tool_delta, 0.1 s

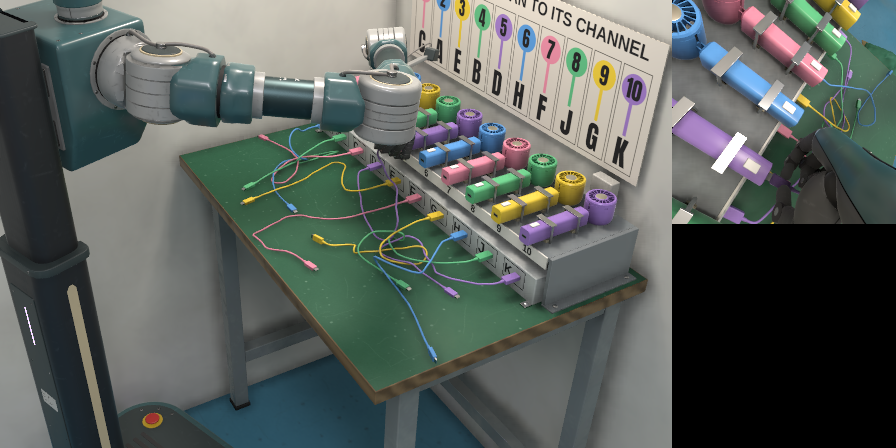R 109 777 1454, -22 88 43, 41 48 -77, 0, tips 16 36 107, 19 56 108, 7 45 63, -10 43 56, -22 41 51. Base. Camera 892, 0 55 83, 100 0 0

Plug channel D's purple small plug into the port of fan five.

R503500499500500500500t504520483i503483490m500500500r500500500l501499501 B500500500
